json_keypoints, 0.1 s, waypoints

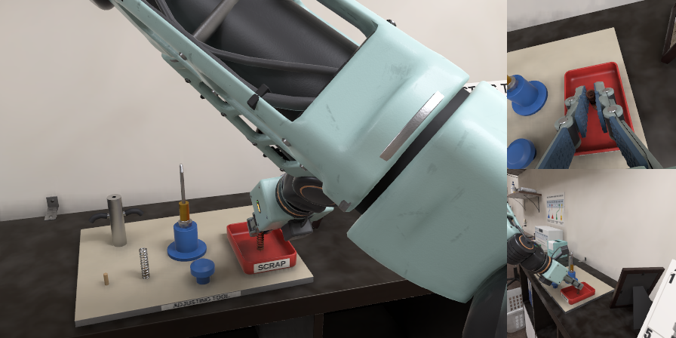R 598 3 65, 75 8 -65, 10 -99 0, 12. Camera -97 190 466, 90 -22 -38, -25 -97 -1
{"arm": {"points": [508.0, -5.8, 143.6, 596.8, 19.2, 65.1, 600.1, -12.2, 65.2]}}

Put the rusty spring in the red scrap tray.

{"arm": {"points": [508.6, -7.5, 144.0, 595.0, 31.9, 65.3, 601.7, -24.6, 65.0]}}
